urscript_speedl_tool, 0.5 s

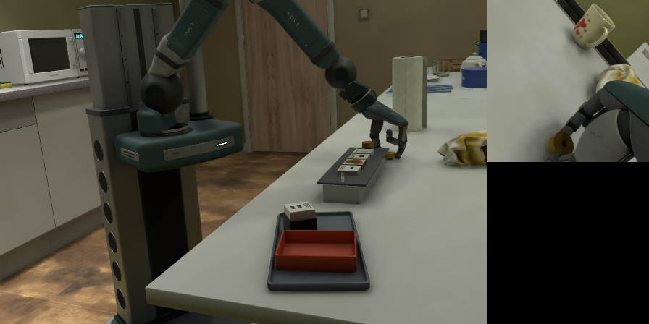R 342 304 1185, 0 100 0, 98 0 -17, 13, tips 15 26 124, 16 65 125, 7 45 63. Base. Camera 318, -2 24 97, 100 8 0

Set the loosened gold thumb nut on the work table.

speedl(in_tool([0.000, 0.000, 0.000, 0.00, 0.00, 0.00]), a=5)
rq_move(162)
set_thumb([-0.002, -0.032, 0.000])
set_index([-0.002, 0.037, 0.000])
set_middle([0.000, -0.005, 0.015])
set_base([0.000, 0.000, 0.000])
